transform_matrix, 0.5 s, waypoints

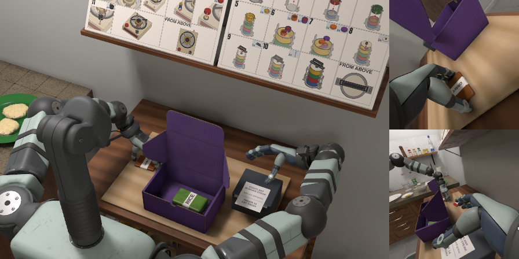R 549 -195 195, -65 58 -49, 67 75 -1, 81, tips 13 -15 101, 18 94 102, 3 94 103, -11 94 100. L 575 180 21, 0 -2 -100, -5 100 -2, 79, tips 12 5 104, 18 -84 106, 3 -88 105, -11 -87 102. Base. Camera -416 -463 1286, 65 31 -69, 43 -91 -1
right matrix: -0.363 0.666 -0.651 0.549 0.333 0.746 0.577 -0.195 0.870 -0.007 -0.493 0.195; gripper: 0.081; thumb: 0.013 -0.015 0.101; index: 0.018 0.094 0.102; middle: 0.003 0.094 0.103; ring: -0.011 0.094 0.100
left matrix: -0.999 -0.050 0.001 0.575 -0.050 0.999 -0.016 0.180 0.000 -0.016 -1.000 0.021; gripper: 0.079; thumb: 0.012 0.005 0.104; index: 0.018 -0.084 0.106; middle: 0.003 -0.088 0.105; ring: -0.011 -0.087 0.102
base: 0.000 0.000 0.000

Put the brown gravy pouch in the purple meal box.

right matrix: -0.363 0.666 -0.652 0.549 0.333 0.746 0.577 -0.196 0.870 -0.007 -0.492 0.195; middle: 0.003 0.093 0.103
left matrix: -0.998 -0.056 -0.002 0.575 -0.056 0.998 0.001 0.180 0.002 0.001 -1.000 0.020; gripper: 0.052; thumb: 0.013 -0.007 0.105; index: 0.018 -0.079 0.107; middle: 0.004 -0.082 0.106; ring: -0.011 -0.077 0.102
base: 0.000 0.001 0.000
